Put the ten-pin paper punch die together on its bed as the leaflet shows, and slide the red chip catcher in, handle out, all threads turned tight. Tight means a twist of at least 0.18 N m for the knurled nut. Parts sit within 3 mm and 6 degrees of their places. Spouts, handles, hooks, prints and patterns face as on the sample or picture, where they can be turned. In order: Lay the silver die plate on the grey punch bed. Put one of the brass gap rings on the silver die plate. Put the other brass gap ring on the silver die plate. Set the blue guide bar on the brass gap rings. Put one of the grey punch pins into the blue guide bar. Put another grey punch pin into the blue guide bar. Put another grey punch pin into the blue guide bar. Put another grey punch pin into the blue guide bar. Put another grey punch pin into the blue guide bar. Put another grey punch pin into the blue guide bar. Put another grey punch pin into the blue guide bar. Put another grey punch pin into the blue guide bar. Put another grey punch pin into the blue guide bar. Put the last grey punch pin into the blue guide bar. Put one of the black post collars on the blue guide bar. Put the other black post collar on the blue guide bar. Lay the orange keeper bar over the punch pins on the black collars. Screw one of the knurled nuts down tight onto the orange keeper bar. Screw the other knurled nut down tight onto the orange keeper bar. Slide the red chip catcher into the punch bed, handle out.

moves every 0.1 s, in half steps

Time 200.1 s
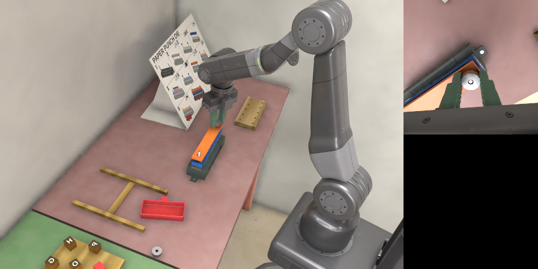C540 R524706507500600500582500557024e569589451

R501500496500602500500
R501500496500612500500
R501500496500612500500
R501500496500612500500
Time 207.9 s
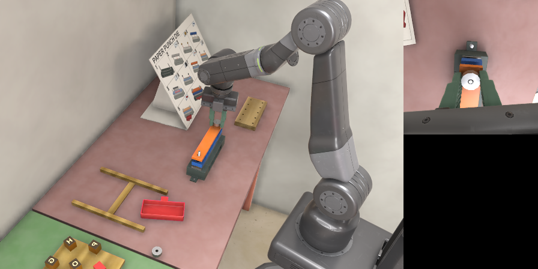C540 R524707506500600500598500480024e568589451

R501498498500604500500
R501498498500604500500
R501498498500604500500
R503498499500606500500
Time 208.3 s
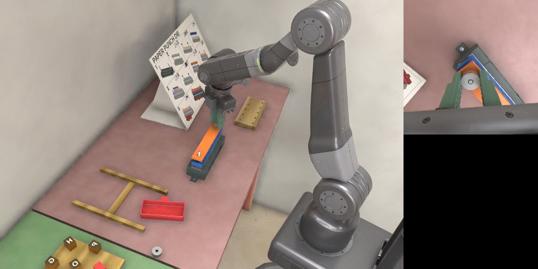C540 R524707506500600500548500413024e568589451

R503498499500606500500
R503498499500604500500
R503498499500604500500
R501498498500604500500
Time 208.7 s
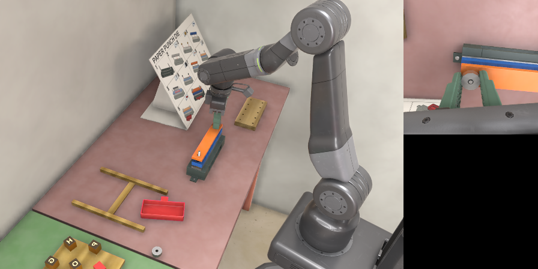C540 R524707507500600500473500404024e568589451

R501498496500604500500
R501498496500604500500
R501498496500604500500
R501498496500604500500
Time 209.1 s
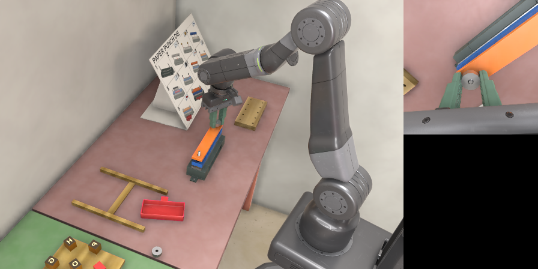C540 R524707507500600500414500449024e568589451

R501498496500606500500
R501498496500606500500
R501498496500604500500
R501498496500604500500
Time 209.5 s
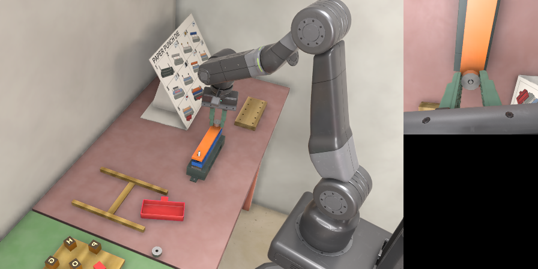C540 R524707507500600500403500524024e568589451

R501498496500604500500
R501498496500604500500
R501500496500604500500
R499500497500602500500
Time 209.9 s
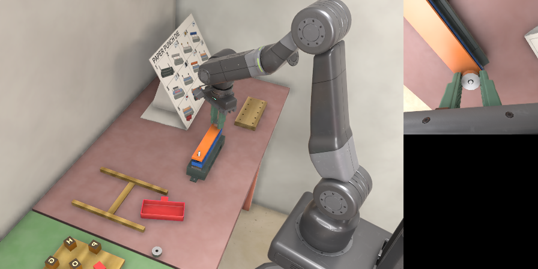C540 R524707507500600500439500579024e568589451

R499498497500582500500
R499498497500562500500
R499498497500552500500
R499498497500550500500
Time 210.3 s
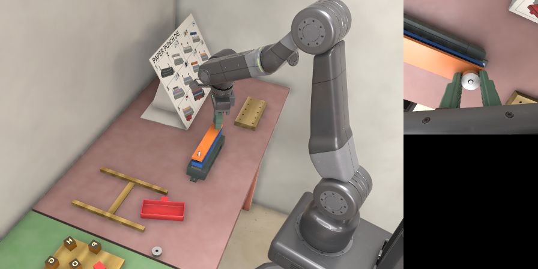C540 R524707507500600500491500600024e568589451

R499498497500550500500
R499498497500550500500
R499498497500550500500
R499498497500546500500
